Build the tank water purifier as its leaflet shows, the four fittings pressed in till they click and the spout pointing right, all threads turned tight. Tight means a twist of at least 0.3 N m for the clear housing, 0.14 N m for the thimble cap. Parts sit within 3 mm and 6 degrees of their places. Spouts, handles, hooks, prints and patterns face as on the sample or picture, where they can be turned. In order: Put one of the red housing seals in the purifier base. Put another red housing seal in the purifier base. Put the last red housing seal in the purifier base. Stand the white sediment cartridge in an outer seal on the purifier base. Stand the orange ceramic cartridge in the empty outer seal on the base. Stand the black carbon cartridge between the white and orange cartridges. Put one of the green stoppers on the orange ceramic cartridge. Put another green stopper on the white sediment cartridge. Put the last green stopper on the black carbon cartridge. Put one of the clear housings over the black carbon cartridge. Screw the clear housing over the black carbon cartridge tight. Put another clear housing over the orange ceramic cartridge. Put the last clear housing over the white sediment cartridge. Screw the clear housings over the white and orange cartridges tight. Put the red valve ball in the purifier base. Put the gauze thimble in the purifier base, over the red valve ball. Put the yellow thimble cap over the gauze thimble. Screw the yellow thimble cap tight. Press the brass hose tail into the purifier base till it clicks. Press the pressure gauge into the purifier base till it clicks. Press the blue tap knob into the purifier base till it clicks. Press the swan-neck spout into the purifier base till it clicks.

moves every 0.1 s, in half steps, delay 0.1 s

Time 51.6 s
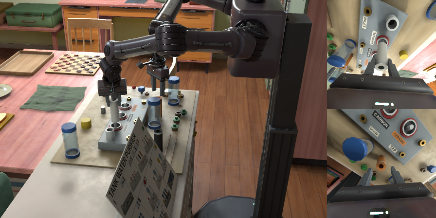C529 R496700641500600500440500580053e526599702 L452693601496593538401500488034e511599531

hold
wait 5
R502500504 L504498504
R503500506
hold
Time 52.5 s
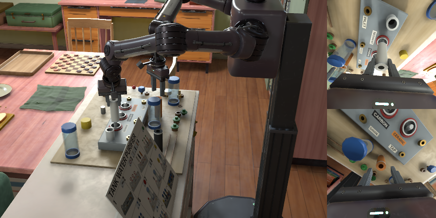C529 R496700642500600500440500580053e526599703 L452693602496593538401500488034e511598531

hold
hold
R504514498 L502500502498500500500
R503528494 L502502502
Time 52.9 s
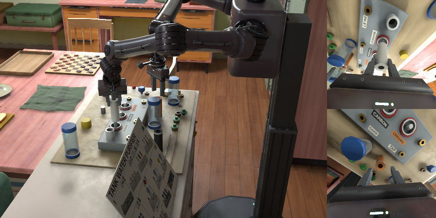C529 R497701642500600500440500580053e525600702 L452693602496593537401500488034e511598532

R502538496 L502506500
R502544500 L504508500
R502542502 L504512502
R502532502 L504514502
